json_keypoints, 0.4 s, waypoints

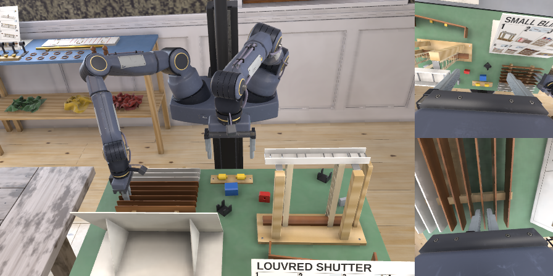R 496 -361 38, 0 0 -100, 100 0 0, 14. L 635 42 358, 0 0 -100, 0 -100 0, 110. Base. Camera 1456 75 1019, -80 -9 -59, -7 100 -7
{"right": {"points": [496.4, -360.9, 158.2, 479.6, -361.0, 38.2, 513.4, -361.0, 38.2]}, "left": {"points": [635.1, 42.0, 478.1, 634.9, -22.8, 358.0, 634.9, 107.2, 358.2]}, "base": [0.0, 0.0, 0.000]}

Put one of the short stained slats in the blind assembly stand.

{"right": {"points": [496.2, -360.8, 158.2, 486.4, -360.9, 38.1, 506.4, -360.9, 38.2]}, "left": {"points": [635.1, 42.1, 478.0, 634.9, -22.9, 358.0, 634.9, 107.1, 358.1]}, "base": [0.0, -0.2, 0.000]}
